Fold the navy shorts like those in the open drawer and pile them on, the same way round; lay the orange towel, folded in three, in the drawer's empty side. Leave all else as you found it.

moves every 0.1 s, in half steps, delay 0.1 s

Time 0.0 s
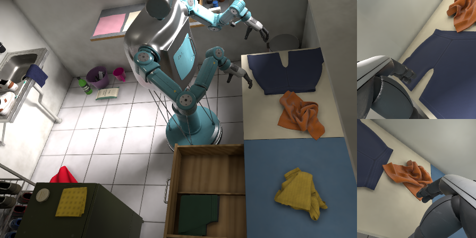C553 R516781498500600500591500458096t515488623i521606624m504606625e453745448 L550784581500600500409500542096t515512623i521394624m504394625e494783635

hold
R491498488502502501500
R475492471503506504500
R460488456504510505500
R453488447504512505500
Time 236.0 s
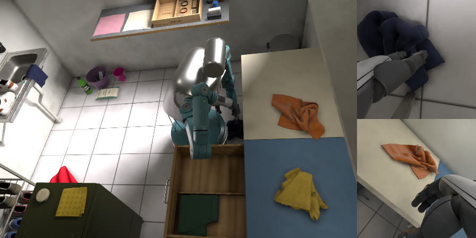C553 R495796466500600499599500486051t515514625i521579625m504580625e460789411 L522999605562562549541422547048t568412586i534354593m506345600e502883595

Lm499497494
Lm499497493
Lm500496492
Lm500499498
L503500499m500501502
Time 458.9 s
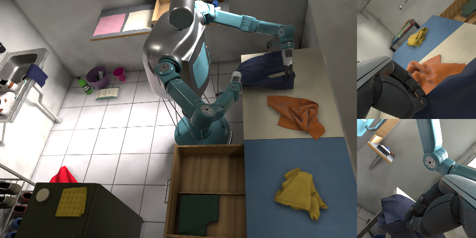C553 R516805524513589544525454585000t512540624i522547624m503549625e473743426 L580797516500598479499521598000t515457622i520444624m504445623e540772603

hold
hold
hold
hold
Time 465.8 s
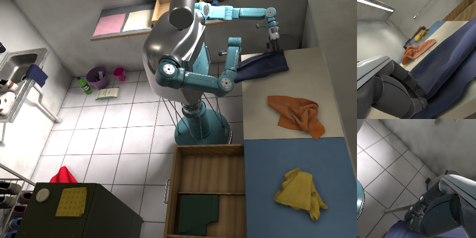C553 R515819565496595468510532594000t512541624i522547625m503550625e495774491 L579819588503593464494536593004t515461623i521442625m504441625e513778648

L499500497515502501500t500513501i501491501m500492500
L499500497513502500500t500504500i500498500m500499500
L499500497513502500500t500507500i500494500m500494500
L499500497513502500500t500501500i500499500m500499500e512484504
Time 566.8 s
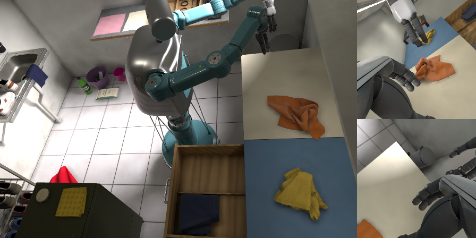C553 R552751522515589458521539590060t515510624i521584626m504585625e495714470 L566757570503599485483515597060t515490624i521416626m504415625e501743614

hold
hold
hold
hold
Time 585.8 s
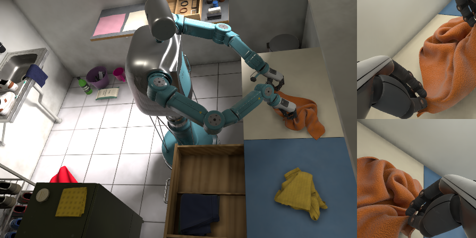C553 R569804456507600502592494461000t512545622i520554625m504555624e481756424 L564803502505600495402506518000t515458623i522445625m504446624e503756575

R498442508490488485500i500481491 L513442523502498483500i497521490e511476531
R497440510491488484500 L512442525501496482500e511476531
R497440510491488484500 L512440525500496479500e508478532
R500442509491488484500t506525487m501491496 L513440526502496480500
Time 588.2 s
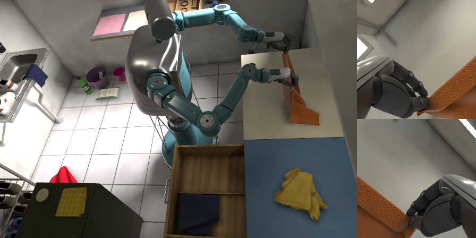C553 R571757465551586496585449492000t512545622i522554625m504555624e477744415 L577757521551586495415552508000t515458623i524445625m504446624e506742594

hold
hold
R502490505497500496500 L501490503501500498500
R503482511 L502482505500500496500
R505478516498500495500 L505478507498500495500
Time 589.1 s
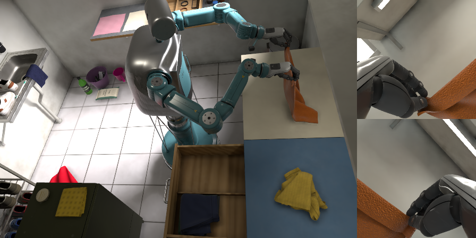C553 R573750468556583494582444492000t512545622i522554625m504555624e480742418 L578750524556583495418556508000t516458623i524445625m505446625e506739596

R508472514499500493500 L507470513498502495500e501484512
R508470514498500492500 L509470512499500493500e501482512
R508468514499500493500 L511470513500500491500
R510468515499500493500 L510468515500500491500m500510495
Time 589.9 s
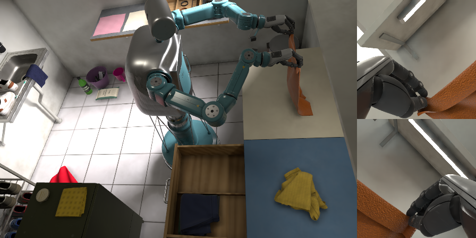C553 R578737474565576493576435493000t512545622i522554625m504555624e484738423 L583737529564576494424565507000t516458623i524445625m505445625e506735600

R513460518499498488500 L516460518499500488500
R513460518499500488500 L516458518499500488500
R515458519499500488500 L515458519499500488500
R516456520499500488500 L516456520498500487500
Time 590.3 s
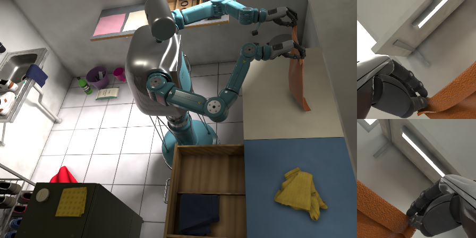C553 R581728478570571493570429494000t512545622i522554625m504555624e487736427 L586728533570571493430571507000t516457623i524445625m505445625e505733602

R516458518499500488500 L516458518498500487500e498484508
R510472510 L510474510
R503490504500500496500 L503490504
hold
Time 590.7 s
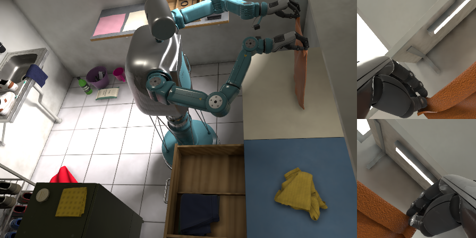C553 R584721481575566493566425494000t512545622i522554625m504555624e489734431 L589721536575566493434575506000t516457623i524445625m505445625e505730604

hold
hold
hold
hold
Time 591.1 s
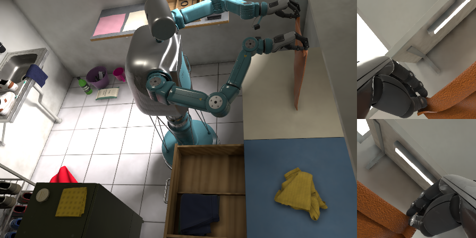C553 R584721481575566493565424494000t512545622i522554625m504555624e489734431 L589721536575566493434575506000t516457623i524445625m505445625e505730604

hold
hold
hold
hold
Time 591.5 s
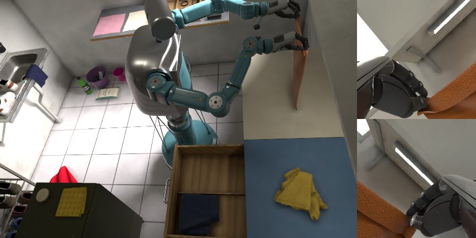C553 R584721481575566493565425494000t512545622i522554625m504555624e489734431 L589721536575566493434575506000t516457623i524445625m505445625e505730604

hold
hold
hold
hold
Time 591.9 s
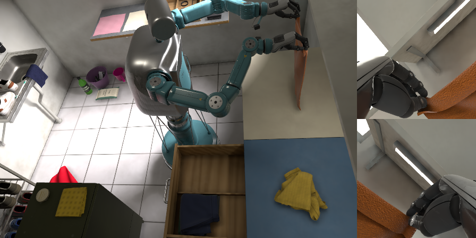C553 R584721481575566493565425494000t512545622i522554625m504555624e489734431 L589721536575566493434575506000t516457623i524445625m505445625e505730604

hold
hold
hold
hold
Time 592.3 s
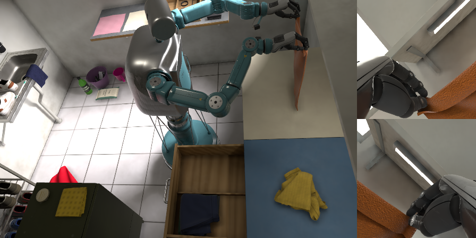C553 R584721481575566493565425494000t512545622i522554625m504555624e489734431 L589721536575566493434575506000t516457623i524445625m505445625e505730604

hold
hold
hold
hold
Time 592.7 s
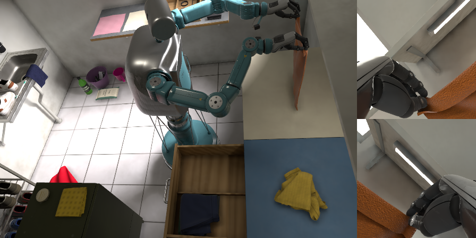C553 R584721481575566493565425494000t512545622i522554625m504555624e489734431 L589721536575566493434575506000t516457623i524445625m505445625e505730604

hold
hold
hold
hold
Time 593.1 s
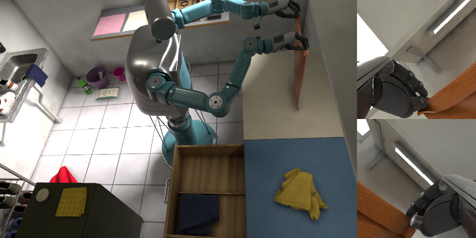C553 R584721481575566493565425494000t512545622i522554625m504555624e489734431 L589721536575566493434575506000t516457623i524445625m505445625e505730604

hold
R500502500498500492500 L500502500499500490500
R502502501498500483500 L500502500500498479500
R504504500498498478500e496518491 L503504499499500477500
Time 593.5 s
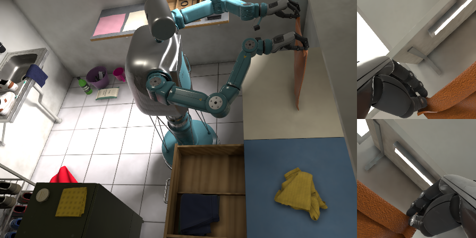C553 R584721481579561492561421495000t512545622i522554625m504555624e489736430 L589721536579561493440580506000t516457623i524445625m505445625e505732605

R505504498497500476500 L504504500498500478500
R506502497498500478500 L507502499498500478500
R507502499499500481500 L509502500498500478500
R510502499499500481500 L512502499499500481500
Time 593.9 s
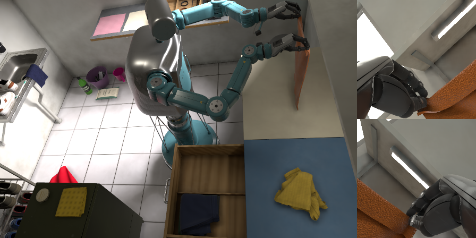C553 R585721481587549492549413496000t512545622i522554625m504555624e488739429 L591721536587549492451587505000t515457623i524445625m505445625e505736605

R512502499498500483500 L512504499499500486500
R514502499499500486500 L512502499499500486500e500508496
R514502499499500486500 L513502500499500486500
R515504497498500487500 L516502500498500487500
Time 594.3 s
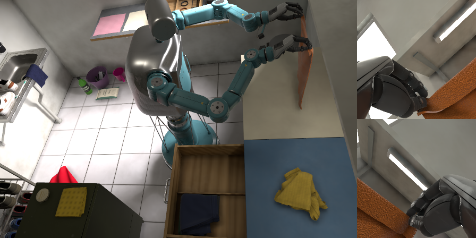C553 R588721480592539491539408497000t512545622i522554625m504556624e488743431 L593721536592538492462592504000t515457623i524446625m505445625e505740604

R519504499499500488500 L520504497499500488500
R522504498499500488500 L522504498499500488500
R522506498499500490500 L523506499499500490500
R524504497500500491500 L524504497498500492500
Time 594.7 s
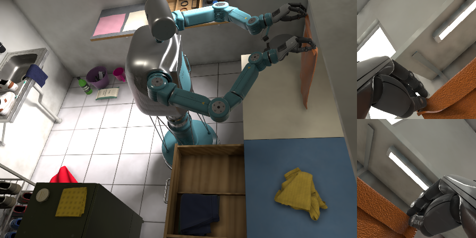C553 R593722480595530491530405498000t512545622i522554625m504556625e489747434 L598722535595530491470595503000t515457623i524446625m505445625e505743601

R524504497499500493500 L524502497499500493500
R514504499 L516502500t504473486
R504502500 L504502500
hold
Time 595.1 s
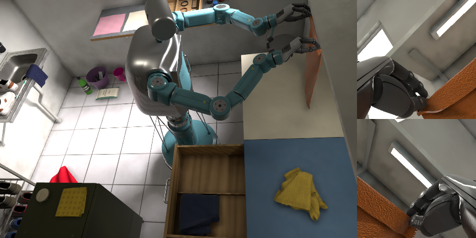C553 R597723480596527491527404498000t512545622i522554625m504556625e490747436 L602722535596527491473596503000t515457623i524446625m504445625e505744598

hold
hold
hold
hold
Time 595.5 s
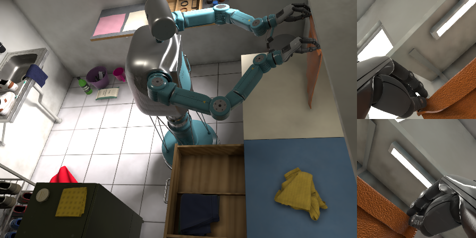C553 R597723480596527491527404498000t512545622i522554625m504556625e490747436 L602723535596527491473596503000t515457623i524446625m504445625e505744598

hold
hold
hold
hold
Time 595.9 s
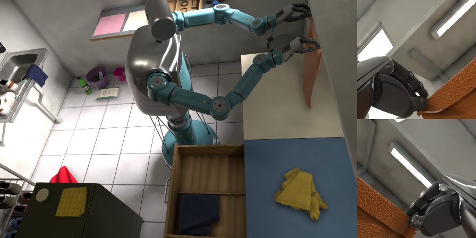C553 R597723480596527491527404498000t512545622i522554625m504556625e490747436 L602722535596527491473596503000t515457623i524446625m504445625e505744598

hold
hold
hold
hold
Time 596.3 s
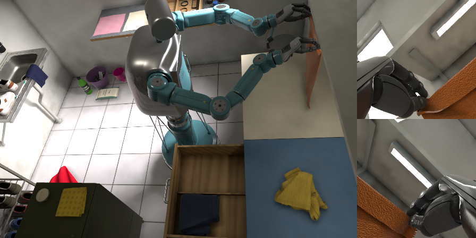C553 R597723480596527491527404498000t512545622i522554625m504556625e490747436 L602722535596527491473596503000t515457623i524446625m504445625e505744598

hold
hold
hold
hold
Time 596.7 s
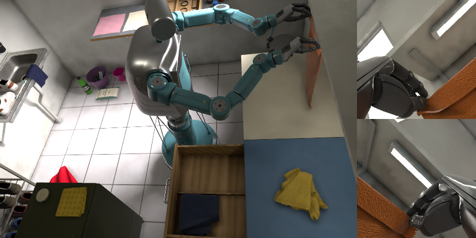C553 R597723480596527491527404498000t512545622i522554625m504556625e490747436 L602722535596527491473596503000t515457623i524446625m504445625e505744598

hold
hold
hold
hold
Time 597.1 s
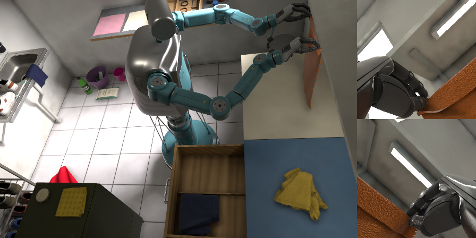C553 R597723480596527491527404498000t512545622i522554625m504556625e490747436 L602722535596527491473596503000t515457623i524446625m504445625e505744598

hold
hold
hold
hold
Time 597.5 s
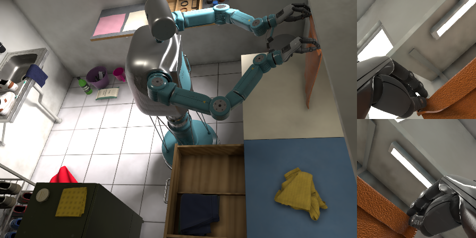C553 R597723480596527491527404498000t512545622i522554625m504556625e490747436 L602722535596527491473596503000t515457623i524446625m504445625e505744598

hold
hold
hold
hold
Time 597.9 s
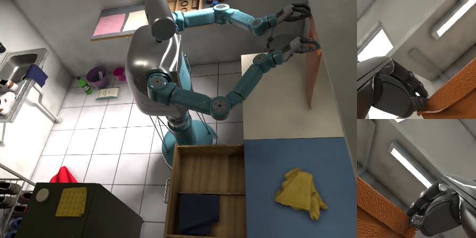C553 R597723480596527491527404498000t512545622i522554625m504556625e490747436 L602722535596527491473596503000t515457623i524446625m504445625e505744598

hold
hold
hold
hold
